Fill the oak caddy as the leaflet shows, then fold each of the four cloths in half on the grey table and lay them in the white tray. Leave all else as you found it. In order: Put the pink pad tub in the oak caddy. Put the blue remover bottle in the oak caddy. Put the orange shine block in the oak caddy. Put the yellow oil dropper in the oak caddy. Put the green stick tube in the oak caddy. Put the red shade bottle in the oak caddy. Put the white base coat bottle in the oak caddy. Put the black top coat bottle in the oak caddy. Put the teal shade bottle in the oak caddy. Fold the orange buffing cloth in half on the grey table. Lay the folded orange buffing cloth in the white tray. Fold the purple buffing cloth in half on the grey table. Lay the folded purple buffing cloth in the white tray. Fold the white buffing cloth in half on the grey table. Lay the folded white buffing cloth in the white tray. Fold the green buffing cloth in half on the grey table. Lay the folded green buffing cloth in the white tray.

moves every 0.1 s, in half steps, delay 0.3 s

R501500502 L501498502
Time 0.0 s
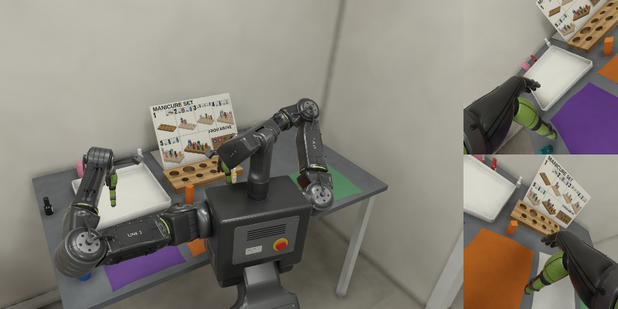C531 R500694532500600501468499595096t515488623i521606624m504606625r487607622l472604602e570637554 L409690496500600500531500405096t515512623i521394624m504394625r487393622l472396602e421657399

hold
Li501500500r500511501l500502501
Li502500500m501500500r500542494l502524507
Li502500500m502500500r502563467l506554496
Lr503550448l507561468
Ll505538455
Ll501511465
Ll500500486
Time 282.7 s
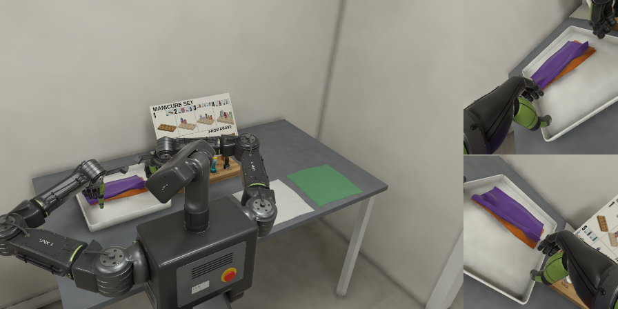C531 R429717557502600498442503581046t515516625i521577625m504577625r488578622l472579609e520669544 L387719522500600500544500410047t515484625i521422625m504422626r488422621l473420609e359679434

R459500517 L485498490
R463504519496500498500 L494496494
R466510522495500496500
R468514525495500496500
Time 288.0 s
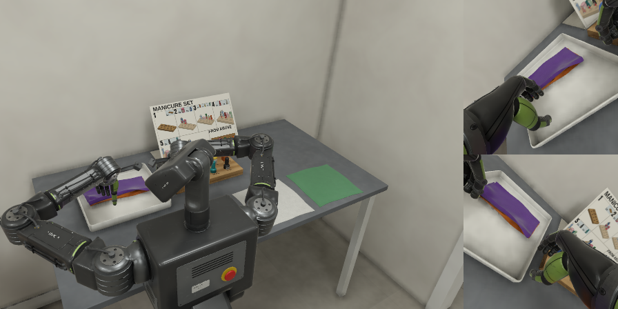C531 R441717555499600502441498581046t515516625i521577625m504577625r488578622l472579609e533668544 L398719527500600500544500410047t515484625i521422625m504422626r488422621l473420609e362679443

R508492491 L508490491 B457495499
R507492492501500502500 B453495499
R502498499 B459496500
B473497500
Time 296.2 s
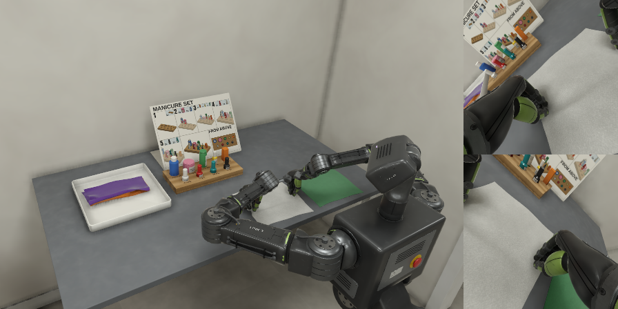C531 R574736573499600501441498581000t515537625i521549625m504547626r488547622l473549610e665678563 L532738545500600500544499410002t515467625i521452625m503449627r488448622l473450610e496688460

Rt501509497i499496499m500498499
Rt501516494i498492497m501496498
Rt502521491i498488495m501495497
Rt502520492
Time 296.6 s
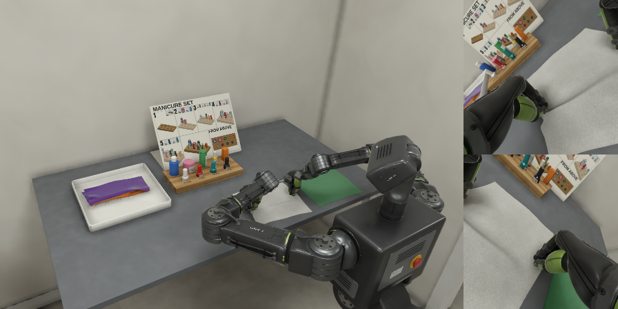C531 R574736572499600501441498581000t515540626i522550626m504547626r488547622l473549610e665678563 L532738545500600500544499410000t515461624i521454624m504449626r488453622l473451610e496688460

hold
hold
hold
hold
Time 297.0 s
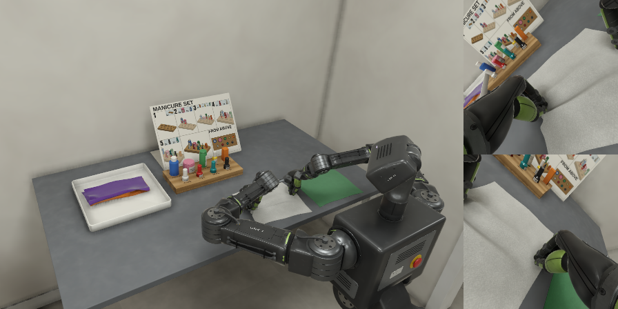C531 R574736573499600501441498581000t515543625i521550626m504546626r488547622l473549610e665678563 L532738545500600499544499410000t514461624i521453624m504449626r488453622l473451610e496688460

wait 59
R502498499t502513494i499493497m500500498r500503500l499503500
R502496496t501496499i500507501m499512501r499515501l498510501
R502496496t500478501i501523502m499524501r499525501l498522501
Rt500474501i500521500m499529503r500526500l500524500
Rt500478500i499518498m500518499r501514499l501516499
Ri499511498m501509498r501507499l501509499
Ri499505499m501505498l501505499
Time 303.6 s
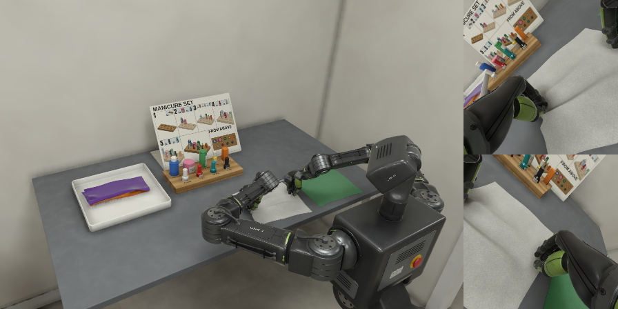C531 R574736572499600501441498581017t515532625i522564627m503564626r487566623l470565611e666678563 L532738545500600499544499410000t514461624i521453625m504449626r488453622l473451610e496688460

Rt500499500m500502500
hold
hold
Rm500499500
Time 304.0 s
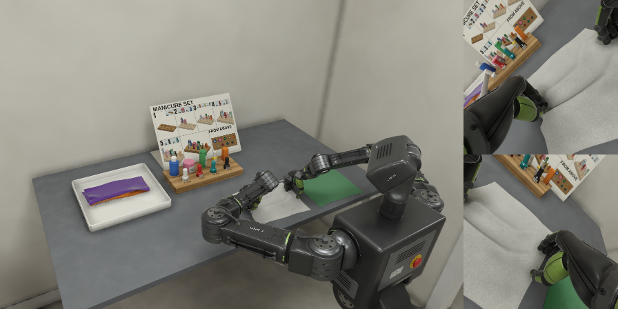C531 R574736572499600501441498581046t515516624i521578625m504578625r488577622l472579609e666678563 L532738545500600499544499410000t514461624i521453625m504449626r488453621l473451610e496688460

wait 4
R502500499
hold
R502502499
R499500498
hold
hold
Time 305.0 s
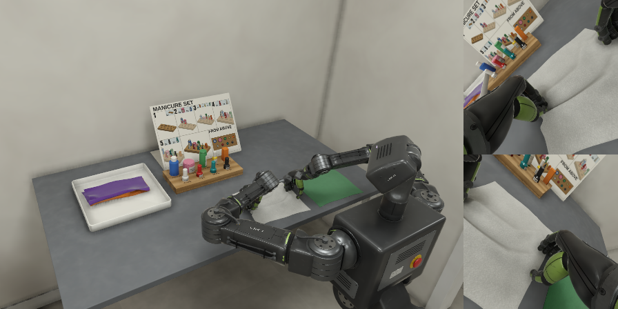C531 R574736572499600501441498581046t515516624i521577625m504577625r488577622l472579609e666678563 L532738545500600499544499410000t514461624i521453625m504449626r488453622l473451610e496688460

hold
Rt500505500i500496500m500495500r500495500l500495500
hold
Ri500496500m500495500r500494500l500495500
Rt500505500i500496500m500495500r500494500l500495500
Ri500496500m500495500r500494500l500495500
